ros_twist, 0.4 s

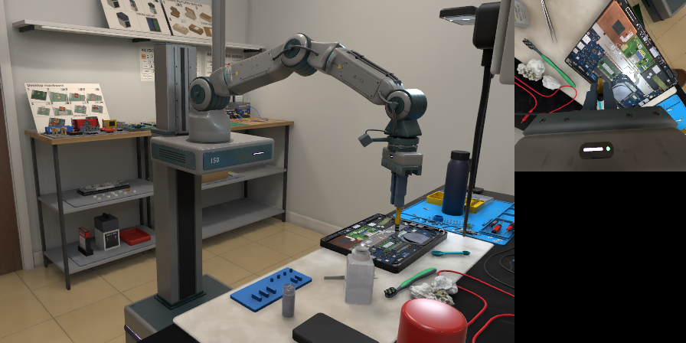R 753 18 139, 2 1 -100, -77 63 -1, 10. Base. Camera 1150 -848 409, -69 69 -23, 70 71 2

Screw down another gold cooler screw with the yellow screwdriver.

twist: {linear: {x: -0.001, y: -0.024, z: -0.002}, angular: {x: -0.03, y: 0.00, z: 2.02}}
gripper: {position: 0.000}
cmd_vel: {linear: {x: 0.000, y: 0.000}, angular: {z: 0.000}}
